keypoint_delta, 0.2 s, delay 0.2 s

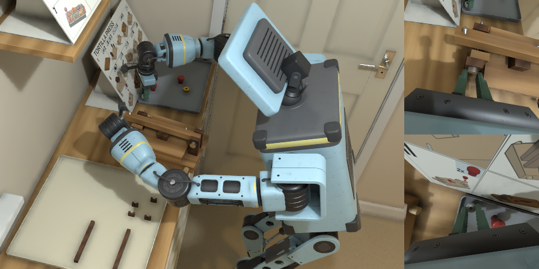R -96 1349 1554, 0 100 0, -35 0 94, 19. L -132 1305 1267, 19 79 58, 95 0 -32, 20. Base. Camera 1380, 7 71 70, 99 -10 0

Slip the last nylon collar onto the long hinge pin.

R521475511466476432475487393 L500501500481500507519500494 B500500500
